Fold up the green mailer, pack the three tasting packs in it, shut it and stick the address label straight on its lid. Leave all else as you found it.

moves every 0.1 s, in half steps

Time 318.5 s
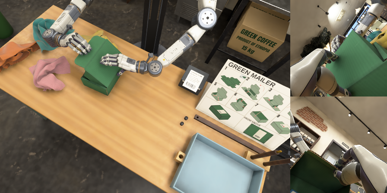C564 R443680397583535456532406486000t516537623i521550625m506551625r487550622l472549609e427677491 L470695384425566496564571471096t515510623i521396625m504396625r487396622l472397603e579651424

R487516506509500518500 L489506504492500479500
R490514503509500518500 L489506504493500481500
R492514502509500518500 L490506503492500484500
R494512501508500516500 L491504505493500485500
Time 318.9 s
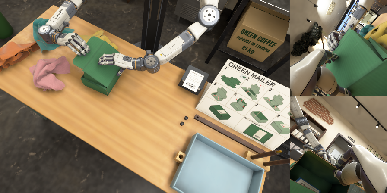C564 R441683398578547458543412481000t516537623i521550625m506550625r487550622l472549609e423675493 L469696384434575492572561467096t515509623i521396625m504396625r487396622l472397603e579646421

R496510500507500515500 L493504504494500487500
R496508500506500513500 L494504501496500489500
R497508499505500509500 L494504501497502490500
R499504498503500505500 Lt501498500
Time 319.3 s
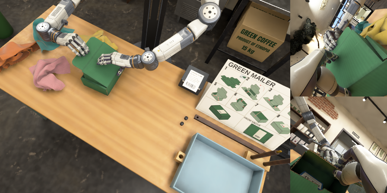C564 R440685399573556461551417477000t516537623i521550625m506550625r487549622l472549609e420673494 L468697385442581489578551464096t516508623i521396625m504396625r487396622l472397603e578642419

R500502500 L498502501
Ri499482492m499491495
hold
hold
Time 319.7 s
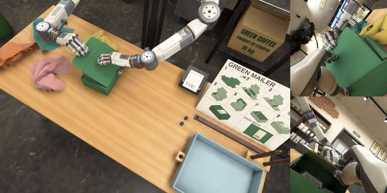C564 R439686399572557461552418477000t516537623i520550625m503550624r487549622l472549609e420673495 L468698385442581489578551464096t515508623i521396625m504396625r487396622l472397603e578641419

hold
R501502497
Li501501501
Li501501500
hold
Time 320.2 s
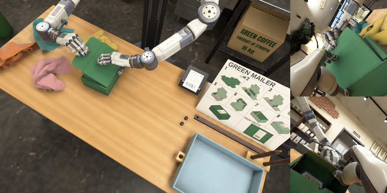C564 R439686399572557461552418477000t516537623i520550625m503550624r487549622l472549609e420673494 L468697385442581489578551464096t515509623i521398625m504396625r487396622l472397603e578641419

Li500499500
Lt501497501i500497499
Rt502528487i499482491 Li500496499
hold
Li500497499
Li500499500
Li500501501
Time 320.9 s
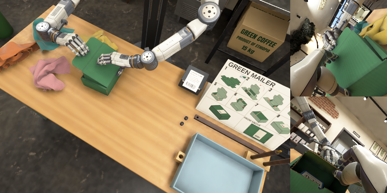C564 R439686399572557461552418477000t516536623i522549625m503550624r487549622l472549609e420673494 L468698385442581489578551464096t515508623i521395624m504396625r487396622l472397603e578641419

hold
R502502499502502503500 L498502501499498498500
R500504500503502505500 L498502501498498497500
R500504500503500505500 L497502499498500497500
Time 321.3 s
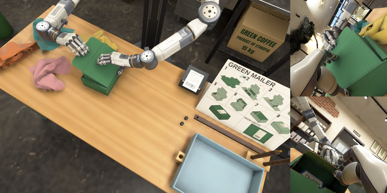C564 R439686399571558461553419476000t516536623i522549625m503550624r487549622l472549609e420673495 L468698385443581488579550464096t515508623i521397625m504396625r487396622l472397603e578641419

hold
R500500500497500495500 L502498499505500509500i500498500
R502496499493500485500 L508494498511500522500
R505492497492500479500 L513492494514500531500t501497501
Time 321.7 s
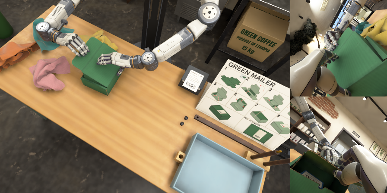C564 R439685399574555460550416478000t516537623i522549625m503549624r487549622l472549609e421673494 L468697385438578491576555466096t515509623i521396625m504396625r487396622l472397603e578644420

R509490495490500476500 L515490493513500534500
R510490494487500475500 L515492493513500529500
R512490493489500474500t501529486i497483491m502491494r500497499 L510494494511500526500
R515492493489500474500 L509496495510500524500
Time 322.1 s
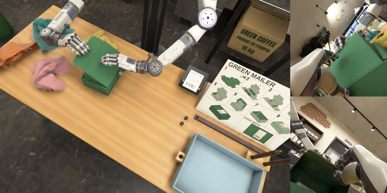C564 R441683398581540457537408484000t516537623i522549625m503549624r487549622l472549609e426677491 L471695384425566497563572471096t516509623i521396624m504396625r487396622l472397603e578652424

R515492493490500476500t500528488 L507496496510500520500
R512494493492500484500t500514495i499492496m500496498r501499499 L507498496509500518500
R509494495499500494500t500499500i501500500m499500500r501500500l500501500e502500499 L505498497509500518500
R507494496t500497500i501502500m499503500r500503500l500503500 L505498497509500518500
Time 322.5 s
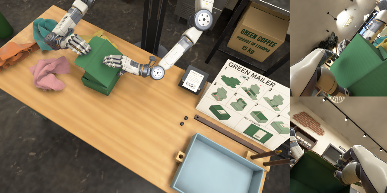C564 R444680397586525455523403490000t516536623i521550625m504550624r487550622l472549609e430678489 L473694383415553501551583477096t516509623i521396624m504396625r487396622l472397603e575656427

R506494499502500503500t500498500i501502500m499502500r500502500l500504500 L505496497508500516500
R506494499r500502500l500502500 L504498500506500513500
R505494497502500503500t500499500i500502500m500502500r500502500l500502500
R508494498t500490500i501516500m500512500r500515500l500516500 Lt500497500
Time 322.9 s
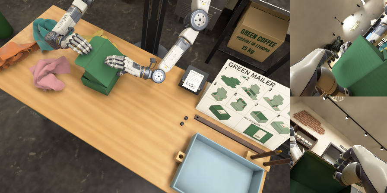C564 R445679397585527455525404489004t516533623i522553625m503553624r487552622l473553609e429678490 L474693382410544503543588480096t516508624i521396624m504396625r487396622l472397603e571658429

R508496498501500502500t500492501i500513501m501510501r500513499l500511500 Lt500498500
R508496498501500502500t499488501i499515500m501515501r500515499l500513500
R507496496500498504500t499498501i499505500m501507501r500506500
R510498497t500494500i499508500m500511500r500509500l500511500 Lt500499500
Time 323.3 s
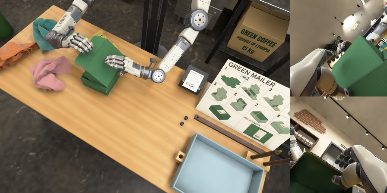C564 R447678396585529456527404488031t515522624i521569625m504568625r487569622l472568609e429678490 L473693382411545503543588480096t516507623i521396624m504396625r487396622l472397603e571658429

R511500496501500502500l500509500
R510500497501500502500m500505500
Rr500502500
hold
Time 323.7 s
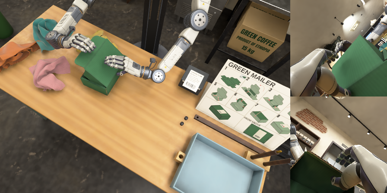C564 R448678395585531456528405488040t515519624i521574626m504575625r487575622l472577609e429678489 L473693382411545503543588480096t516507623i521396624m504396625r487396622l472397603e571658429

Lt500501501
Lt500502501
Lt500502500
Rt500501500i500498500m500499500r500499500
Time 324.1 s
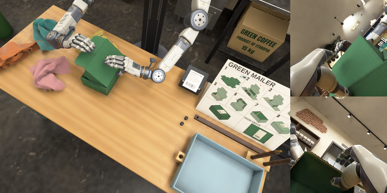C564 R448678395585531456528405488041t515519624i521574626m504575625r487575622l472577609e429678489 L473693382411545503543588480096t515509624i521396624m504396625r487396622l472397603e571658429

R497500502t500504500i500497500r500496500l500496500 Lt500501500
R491502505499500498500t501513498i500493498m500497499r500494500l500494500
R488502507500500496500t500504500i500494500m500495500l500496500 Lt500501500
R488502507500500496500t499503500m500494500r500495500l500495500
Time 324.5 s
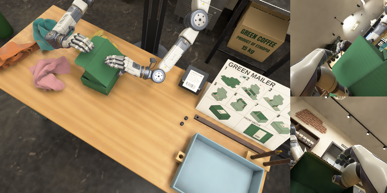C564 R447678396585529456527404488028t516527623i521568625m504572625r487570622l472572609e429678490 L473693382411545503543588480096t515510624i521396624m504396625r487396622l472397603e571658429

R490502506498500497500i500498501m500490501r500495500l500495500
R488502507498502497500t499503501i500495500m500494500r500494500l500494500
R488502507t500509501i500494500m500495500r500495500l500494500
R488502507499500498500i500494500m500495500r500495500l500494500
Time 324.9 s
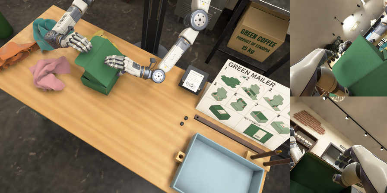C564 R444679398585527455525404489019t515529625i521563626m504563625r487563622l472566610e429679490 L473693382411545503543588480096t515510624i521396624m504396625r487396622l472397603e571658429

R495504503498500497500t500505500i500496500r500496500
R504506500497500495500t500504498i500497499m500498499r500499500l500499500
R511508496t500499500i500500499m500501500
R516508492t500498500i500502500l500502500
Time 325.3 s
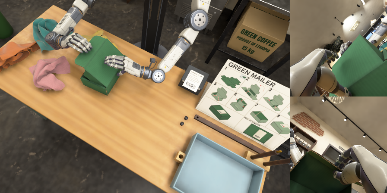C564 R445680398586524455522403491009t515535624i521559625m504560625r487560622l472562610e430679490 L473693382411545503543588480096t515510624i521396624m504396625r487396622l472397603e571658429

R516510492t500496501i500504501m500503501r500503500l500503500
R516512492502500503500t500498500i500502501m500501500r500502500l500502500
R515514493503500505500t500495500i500504500m500505500r500505500l500504500
R513512494t500499500i500501500m500501500r500501500l500501500
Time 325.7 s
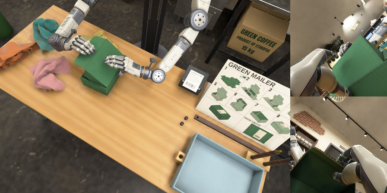C564 R448682396586526455524403490015t515532624i521562626m504562626r487563622l473565610e432680489 L473693382411545503543588480096t515510624i521396624m504396625r487396622l472397603e571658429

R511510496503500505500t500494500i500506500m500506500r500505500l500505500
R511508496504500507500t500499500i500503500m500501500r500501500l500501500
R510506497503500510500t500494500i500507500m500505500r500506500l500506500
R507504496504500511500t500499500i500501500m500501500r500501500l500501500
